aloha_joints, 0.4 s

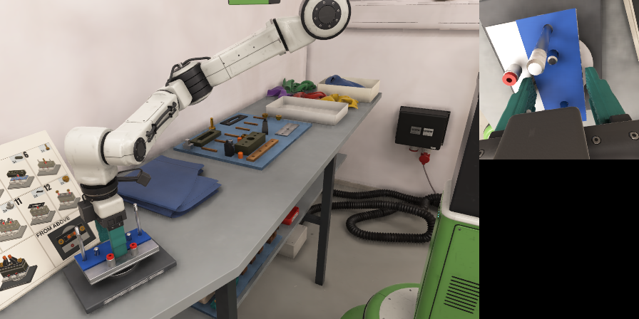R joints -25 65 -93 83 65 -85 39, 594 518 922, 0 0 -100, 95 -31 0, 62. Torso joints 551. Base. Camera 36 898 1397, 47 -77 -42, -86 -51 -3
[-0.444, 1.130, -1.620, 1.456, 1.134, -1.477, 0.679, 0.66, 0.551, 0.000, 0.000, 0.000]

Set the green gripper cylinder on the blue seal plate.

[-0.420, 1.209, -1.553, 1.563, 1.206, -1.583, 0.725, 0.66, 0.552, 0.000, 0.000, 0.000]
